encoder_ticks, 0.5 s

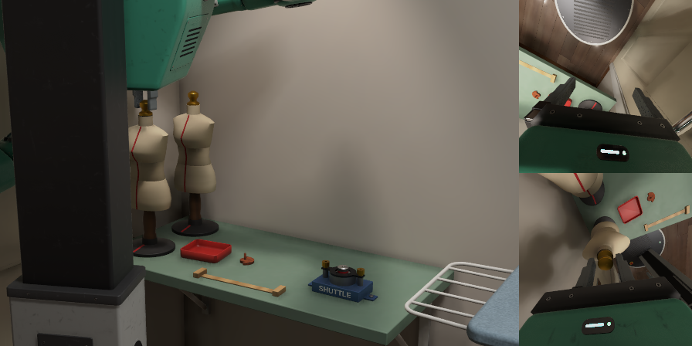R joints 85 3 -100 85 86 -79 -64, 541 101 357, 0 -1 -100, -56 -83 1, 39. L joints -17 4 -23 129 -4 -111 22, 297 135 198, 0 0 -100, 0 100 0, 110. Torso joints 900. Base. Camera -1189 -468 659, 95 16 -25, 17 -99 1
3014,2087,905,3013,3024,1146,1320,39,1850,2088,1784,3511,2002,783,2295,110,900,0,0,2048

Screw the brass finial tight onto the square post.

3026,2085,891,3010,3041,1157,625,39,1850,2088,1784,3513,2002,781,2295,110,898,0,0,2048
